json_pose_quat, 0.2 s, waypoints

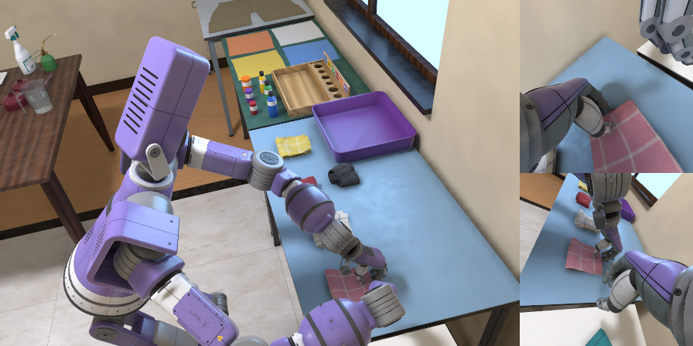R 573 -245 868, -2 -4 -100, 38 92 -4, 31, tips 15 24 124, 21 70 125, 4 70 125, -13 70 122. L 600 -93 787, -8 0 -100, -99 -6 8, 22, tips 15 -28 125, 21 -66 125, 4 -66 125, -13 -66 122. Base. Camera 367 -804 1876, -2 75 -66, 99 -9 -13
{"right": {"position": [0.573, -0.245, 0.868], "rotation": [0.007, -0.195, -0.981, 0.020], "gripper": 0.031, "thumb": [0.015, 0.024, 0.124], "index": [0.021, 0.070, 0.125], "middle": [0.004, 0.070, 0.125], "ring": [-0.013, 0.070, 0.122]}, "left": {"position": [0.600, -0.093, 0.787], "rotation": [0.028, 0.727, -0.685, -0.031], "gripper": 0.022, "thumb": [0.015, -0.028, 0.125], "index": [0.021, -0.066, 0.125], "middle": [0.004, -0.066, 0.125], "ring": [-0.013, -0.066, 0.122]}, "base": [0.000, 0.000, 0.000]}

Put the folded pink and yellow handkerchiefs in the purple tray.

{"right": {"position": [0.573, -0.245, 0.869], "rotation": [0.006, -0.195, -0.981, 0.020], "middle": [0.004, 0.069, 0.125]}, "left": {"position": [0.604, -0.093, 0.788], "rotation": [0.003, 0.728, -0.685, -0.005], "gripper": 0.027, "thumb": [0.015, -0.024, 0.125], "index": [0.021, -0.069, 0.125], "middle": [0.004, -0.069, 0.125], "ring": [-0.013, -0.070, 0.122]}}
